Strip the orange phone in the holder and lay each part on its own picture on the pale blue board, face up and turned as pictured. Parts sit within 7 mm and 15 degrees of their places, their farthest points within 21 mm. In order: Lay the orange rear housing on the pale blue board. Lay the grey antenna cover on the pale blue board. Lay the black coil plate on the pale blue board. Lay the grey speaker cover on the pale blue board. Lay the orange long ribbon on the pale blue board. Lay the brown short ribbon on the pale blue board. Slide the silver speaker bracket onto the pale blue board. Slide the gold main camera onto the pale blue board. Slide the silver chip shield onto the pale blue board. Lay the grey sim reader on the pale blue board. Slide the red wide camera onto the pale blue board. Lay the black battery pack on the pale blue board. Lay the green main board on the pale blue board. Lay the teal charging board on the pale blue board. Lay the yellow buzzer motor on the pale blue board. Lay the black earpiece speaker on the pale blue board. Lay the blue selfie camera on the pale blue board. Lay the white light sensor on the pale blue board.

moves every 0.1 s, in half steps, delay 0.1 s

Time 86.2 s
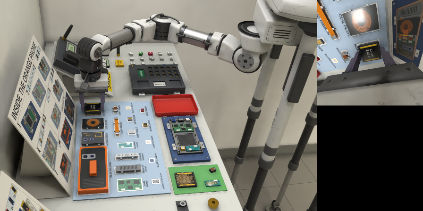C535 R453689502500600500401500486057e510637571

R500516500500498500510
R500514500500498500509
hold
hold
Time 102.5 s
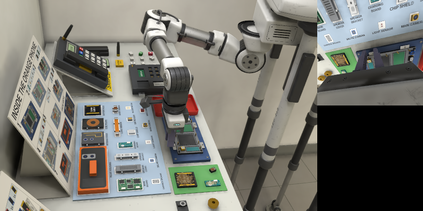C535 R524682453499600500485500599020e505622541

R538506496
R518506499
hold
hold
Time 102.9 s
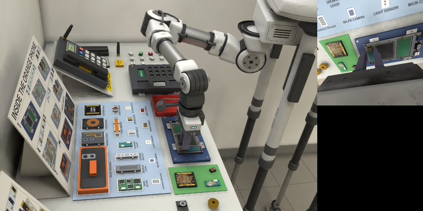C535 R531683452500600500485500599020e505621539

hold
hold
R498508500
R498518500
R498518500
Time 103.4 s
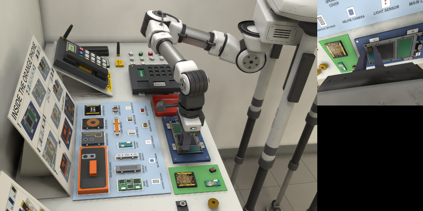C535 R531685452500600500485500599020e505622539

R500514500
hold
hold
hold
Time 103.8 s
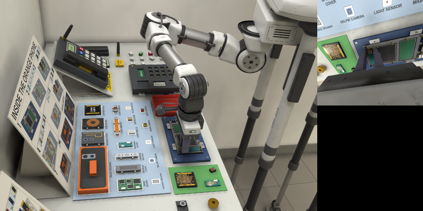C535 R531687452500600500485500599020e504623539

R500500500500500500496
hold
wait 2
R500500500500500500496
hold
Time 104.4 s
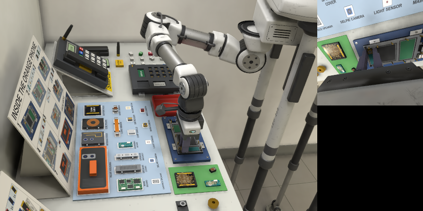C535 R531687452500600500485500599012e504623539

R500500500500500500497
hold
R500500500500500500497
hold
R500492500
R500476500
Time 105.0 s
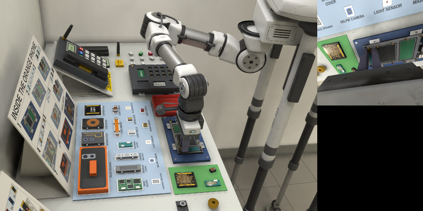C535 R531687452500600500485500599011e504623539

R496472504
R487480513
R472492533
R457498554e507508564
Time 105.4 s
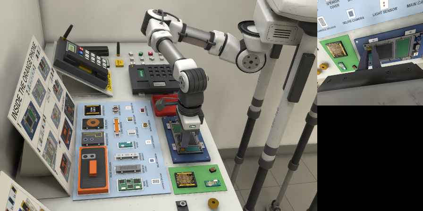C535 R530682454500600500485500599011e505621540

R442500571e512512583
R434502581e518514591
R432504585e523514593
R430506585e528516589
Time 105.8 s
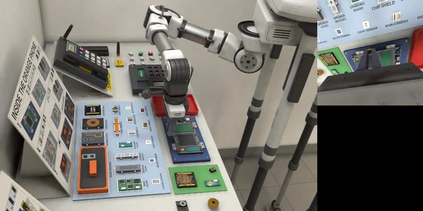C535 R517682470500600500485500599011e509624562

R430508587e532514584
R430510587e534516580
R430510587e535516570
R430512585e533516560
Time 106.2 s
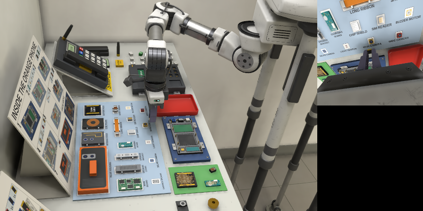C535 R504684486500600499485501599011e514627576

R432514581e531514552
R436514577e530514546
R449514564
R466514542
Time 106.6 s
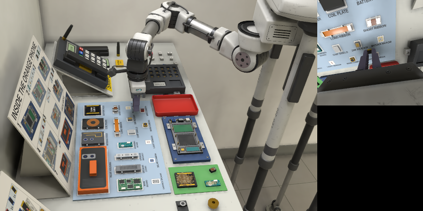C535 R489686503500600500485500599011e521630588

R481510521
R494504508
hold
R500500500
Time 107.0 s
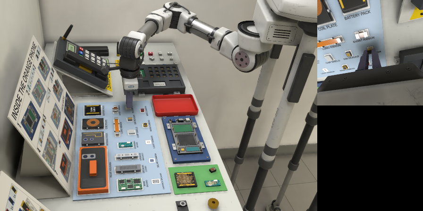C535 R485688509500600500485500599011e523632591

hold
R500504500
R500512500
R500514502500500500509
hold
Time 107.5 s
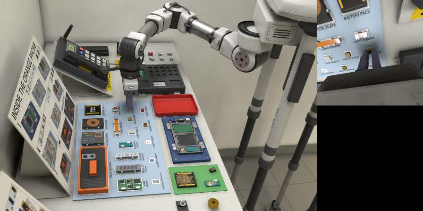C535 R485690509500600500485500599011e523632591

R502502500
hold
hold
hold
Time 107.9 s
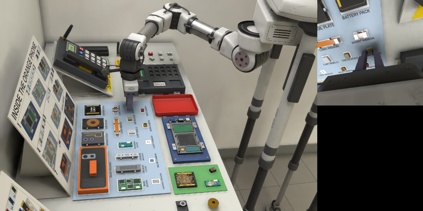C535 R485691509500600500485500599020e523633591

R500494500
R500486500
R504482498
R514484495
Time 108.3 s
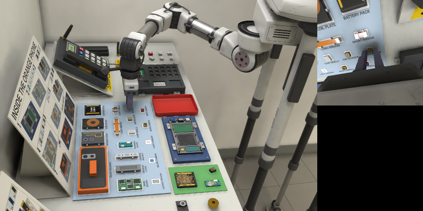C535 R485689509500600500485500599020e523632591

R531484485
R551484476
R568486469
R578488466
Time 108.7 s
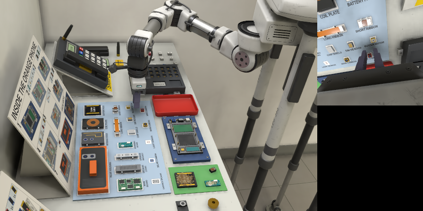C535 R493685506500600500485500599020e524629591

R582488462
R584490462e487490479
R584492462502500500500e481492473
R582494462
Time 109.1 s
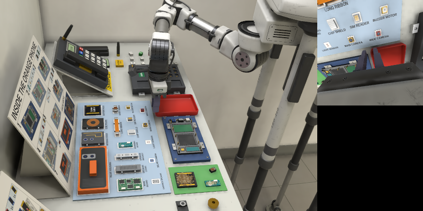C535 R510683498499600500485500599020e522626588

R580496464
R574498468
R559502473
R541506482
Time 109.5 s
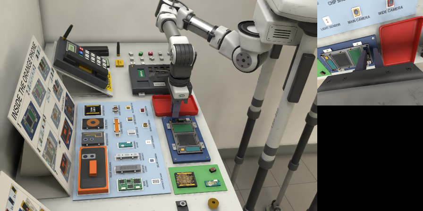C535 R527682490499600501485499599020e518623581

R522506491
R508504496
hold
hold
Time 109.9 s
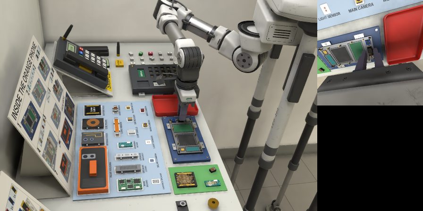C535 R531683489499600501485499599020e516622577

hold
R500508500498500500500
R500516500
R502516500
R500512500
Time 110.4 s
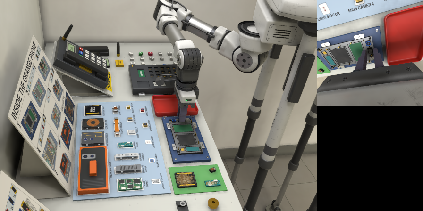C535 R531685489500600500485500599020e516624577

hold
R500502500
hold
R500500500500500498496
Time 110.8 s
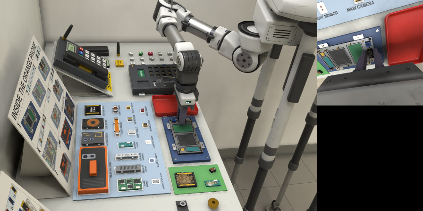C535 R531687488500600500485500599020e516624577

R500500500
hold
hold
R500500500500500500496
